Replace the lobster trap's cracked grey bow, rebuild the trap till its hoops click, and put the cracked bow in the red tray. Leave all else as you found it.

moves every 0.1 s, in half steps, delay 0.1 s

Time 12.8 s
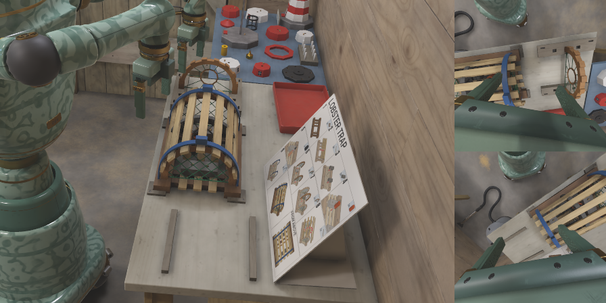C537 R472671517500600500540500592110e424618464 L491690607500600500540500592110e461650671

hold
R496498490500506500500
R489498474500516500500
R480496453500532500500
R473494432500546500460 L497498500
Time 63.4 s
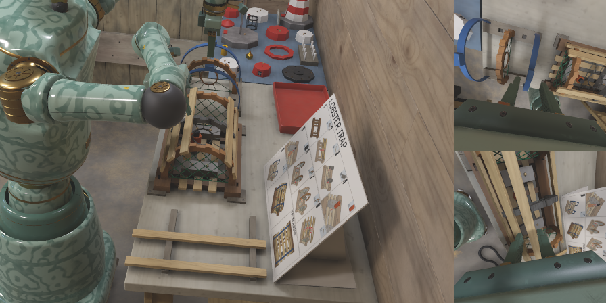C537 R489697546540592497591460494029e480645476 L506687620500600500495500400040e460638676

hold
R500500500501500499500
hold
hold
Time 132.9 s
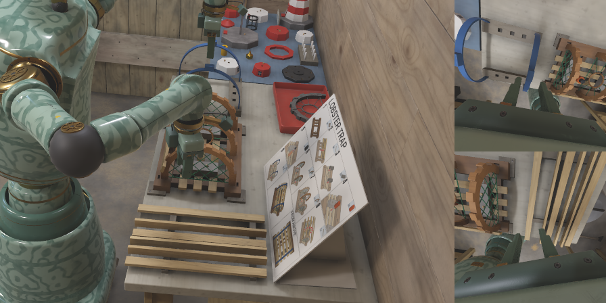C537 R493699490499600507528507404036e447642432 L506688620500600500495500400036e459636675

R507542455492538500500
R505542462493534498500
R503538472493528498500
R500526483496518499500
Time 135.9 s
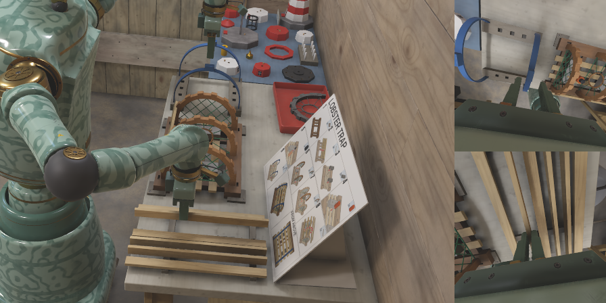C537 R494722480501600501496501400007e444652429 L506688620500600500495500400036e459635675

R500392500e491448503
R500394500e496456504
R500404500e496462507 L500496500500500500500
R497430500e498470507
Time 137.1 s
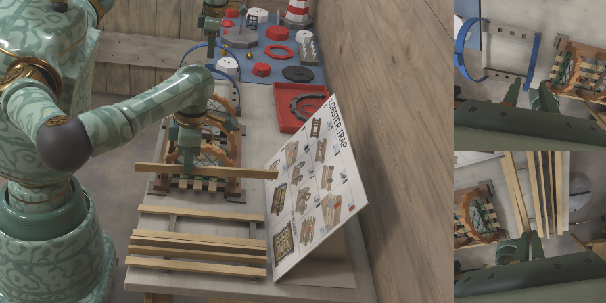C537 R495689481501600500503500400007e443638431 L506687620500600500495500400036e459636675

R518500533499464499500
R520500539497462497500
R526498547497462497500
R531498553496462499500
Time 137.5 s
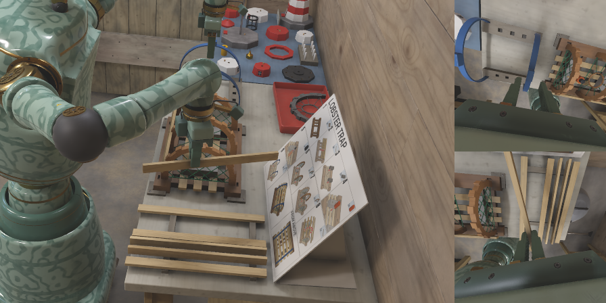C537 R499689488501600498529498404007e450636435 L506687620500600500495500400036e459635675

R534498559496462499500
R534500559497462497500
R533500560499464496500
R534500559499464496500
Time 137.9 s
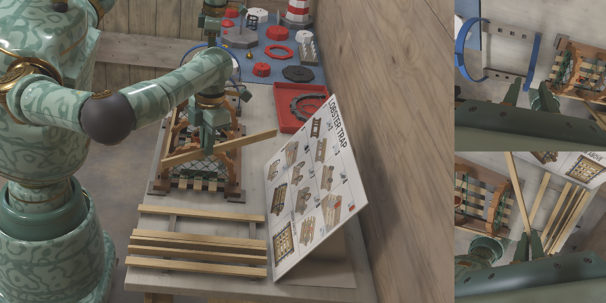C537 R506689500503600495554494416007e460633445 L506688620500600500495500400036e459635675

R534498559497462497500
R533498560497462497500
R534498561499462496500
R536500560499462496500
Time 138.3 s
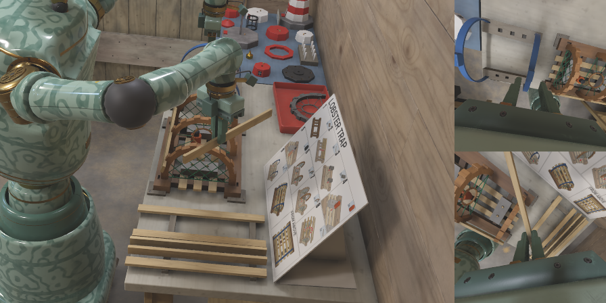C537 R513689512506600494574492434007e468631457 L506687620500600500495500400036e459635675

R534500559499462496500
R534500559499464496500
R534498561500464494500
R534498561500462494500
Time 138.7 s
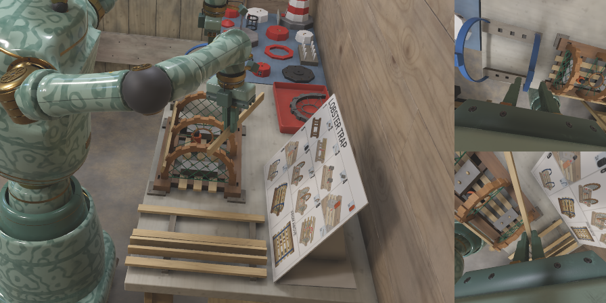C537 R520690525509599495589489456007e474631468 L506687620500600500495500400036e459635675

R536498560500462494500
R534504559500464494500
R530524554500466494500
R525548546500472497500
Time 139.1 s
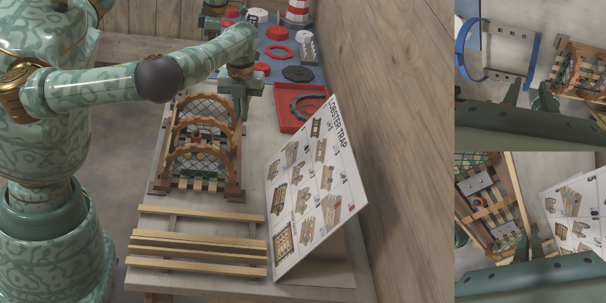C537 R528690538513599498597486482007e478632480 L506687620500600500495500400036e459635675

R516570526500484497500
R505584509
R499588499
R496584499
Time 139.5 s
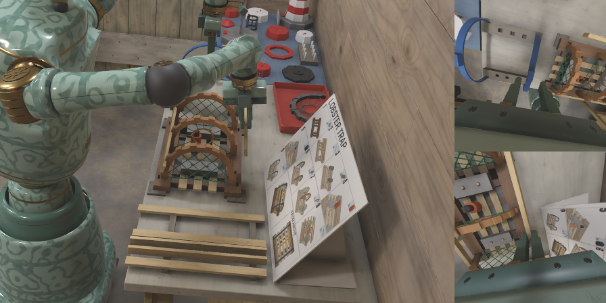C537 R532703544515599499599485495007e481640486 L506688620500600500495500400036e459636675

R493566498
R487544498
R489520500
hold
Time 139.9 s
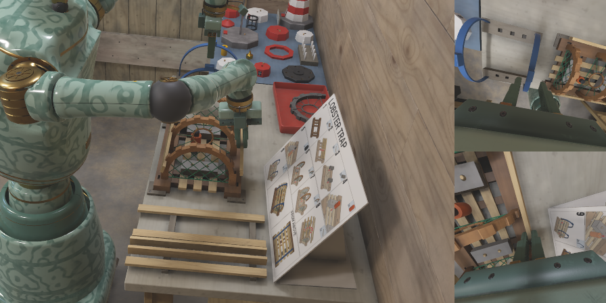C537 R531717544516599499599484495007e483648485 L506688620500600500495500400036e459636675

hold
hold
R497498500501498501500
R492500500500498503500
R487502501
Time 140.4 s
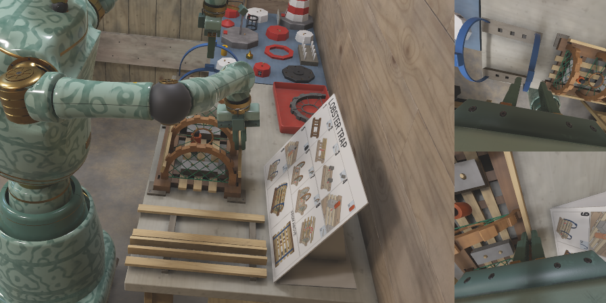C537 R530718544515599500599485495007e483648485 L506688620500600500495500400036e459636675

R487502501
R490502501
R494504500500500497500
R497506500500500494500
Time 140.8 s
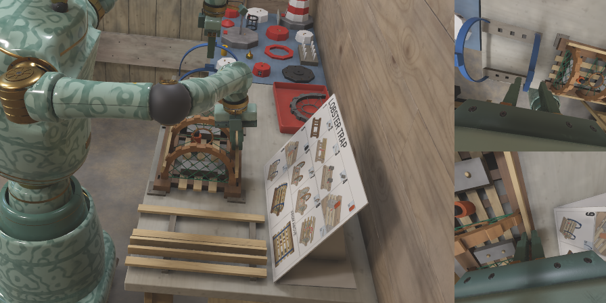C537 R528719544514599499599486496007e483649485 L506688620500600500495500400036e459636675

R496504499500500486500
R496500499499500479500
R494500500499500479500
R494500500499500484500
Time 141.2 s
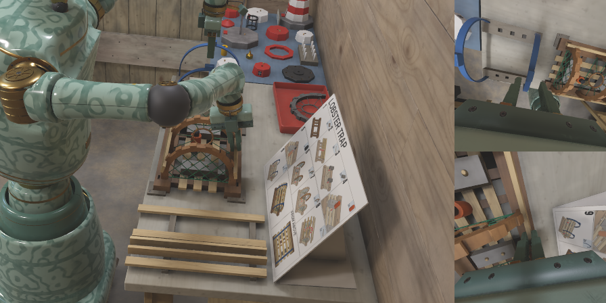C537 R527720544524597499597476496007e482648482 L506687620500600500495500400036e459636675

R496498501500500492500
R497498500
hold
hold
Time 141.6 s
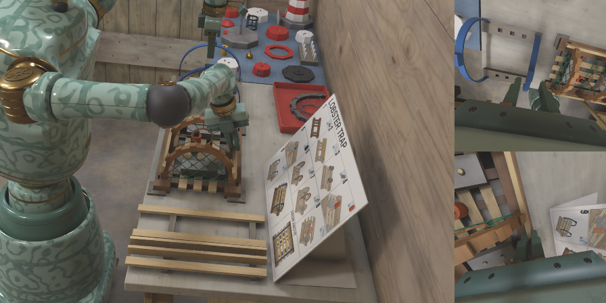C537 R527720544531595499595469496007e482647481 L506688620500600500495500400036e459636675

hold
R497500500500500500513
hold
hold
R500498500
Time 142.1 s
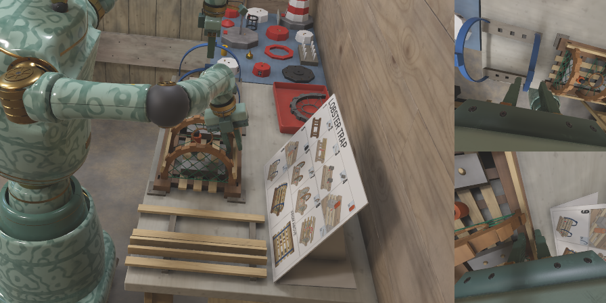C537 R526720544531595499595469496020e482647481 L506687620500600500495500400036e459636675

R497488500
R490468501
R486444500
R483424500
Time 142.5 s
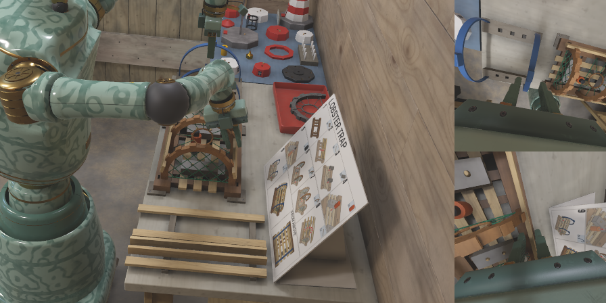C537 R525716544531595499595469496020e481646481 L506688620500600500495500400036e459636675

R483412494500502500500
R481408483500508503500
R477424464500518506500
R474456444500528506500
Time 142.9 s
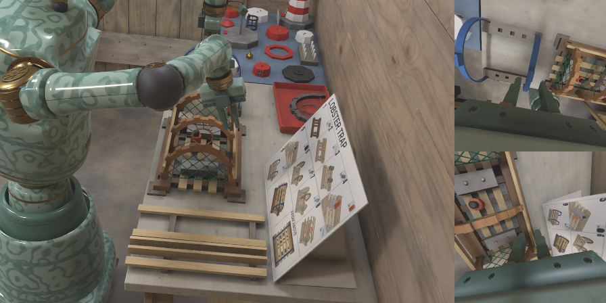C537 R522698542530595498595470492020e478635478 L506688620500600500495500400036e459636675

R473486432501536507500
R473498426500538508500
R473500426500538508500
R475500427501536507500
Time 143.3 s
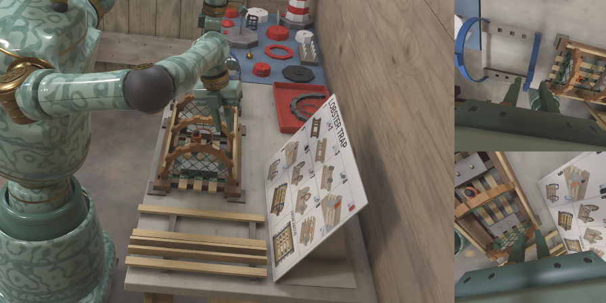C537 R516695528525597492591474469020e474631468 L506688620500600500495500400036e459636675

R475502427503536509500
R475502427503538509500
R473502429503538506516
R473500429503536506500
